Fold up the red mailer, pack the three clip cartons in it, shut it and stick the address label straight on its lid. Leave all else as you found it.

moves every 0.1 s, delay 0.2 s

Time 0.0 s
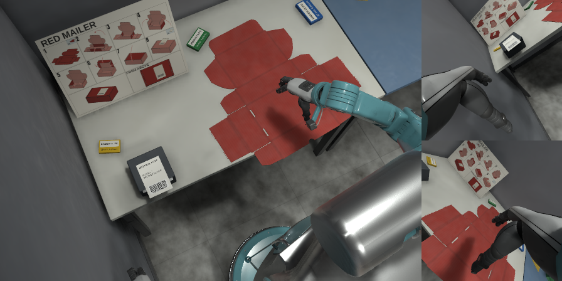C571 R563781378500600500439500580096t515488623i521606624m504606625e639772355 L464794251500600500560500420096t515512623i521394624m504394625e523769182

hold
B501496498
B503486492
B505472484
B508459476
B509450470
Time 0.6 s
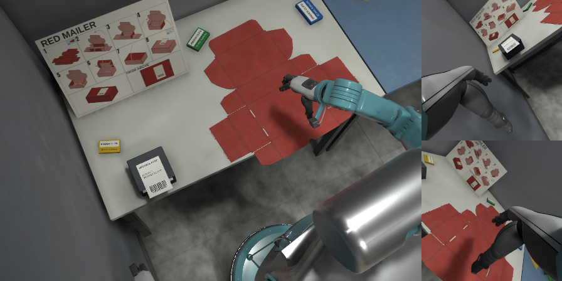C571 R567780381500600500441500581096t515488623i521606624m504606625e642772356 L466795256500600500559500419096t515512623i521394624m504394625e524769184

B510444467
B511441465
B511441466
B510446468
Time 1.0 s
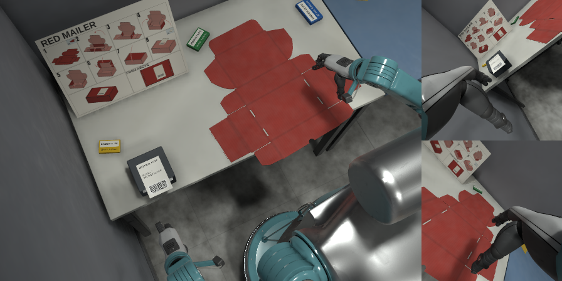C571 R599780401500600500450500586096t515488623i521606624m504606625e671772369 L484794287500600500550500414096t515512623i521394624m504394625e535769211

B508454473
B506465479
B504478487
B502492494
